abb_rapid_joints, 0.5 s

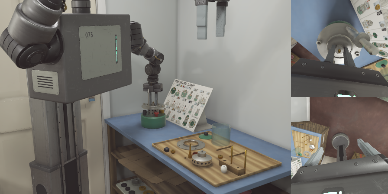R joints 140 -1 -130 69 -75 61 150, 555 -103 607, 0 0 -100, 0 -100 0, 110. L joints 101 125 -130 45 -63 17 -63, -143 803 144, 0 0 -100, 98 20 0, 27. Torso joints 892. Base. Camera 832 -853 639, -51 83 -23, 85 52 -2
T_ROB_R: MoveAbsJ [140.4,-1.1,-130.1,69.4,-75.3,60.6,149.7], vmax, fine, tool0;
T_ROB_R: g_MoveTo 110.0;
T_ROB_L: MoveAbsJ [101.1,125.3,-129.7,44.8,-63.2,16.5,-63.1], vmax, fine, tool0;
T_ROB_L: g_MoveTo 26.6;
Set_torso [891.9];
Set_base [0.0,0.0,0.0];

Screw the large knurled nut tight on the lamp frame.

T_ROB_L: MoveAbsJ [90.2,122.4,-141.1,53.7,-45.5,27.4,-104.1], vmax, fine, tool0;
T_ROB_L: g_MoveTo 22.8;
